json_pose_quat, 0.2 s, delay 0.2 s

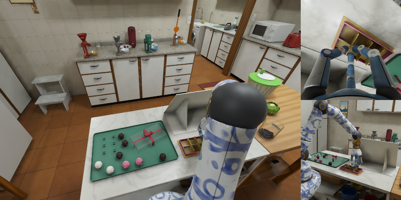R 392 -258 51, 1 -5 -100, 6 100 -5, 10, tips 0 -15 147, 11 6 145, -10 6 145. Base. Camera 24 130 651, 77 -19 -61, -24 -97 0
{"arm": {"position": [0.392, -0.258, 0.051], "rotation": [0.007, 0.028, 0.999, -0.023], "gripper": 0.010, "thumb": [0.000, -0.015, 0.147], "index": [0.011, 0.006, 0.145], "middle": [-0.010, 0.006, 0.145]}, "base": [0.000, 0.000, 0.000]}

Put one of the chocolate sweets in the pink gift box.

{"arm": {"position": [0.390, -0.239, 0.083], "rotation": [0.007, 0.139, 0.990, -0.020], "gripper": 0.012, "thumb": [0.000, -0.014, 0.146], "index": [0.012, 0.007, 0.146], "middle": [-0.012, 0.007, 0.146]}}
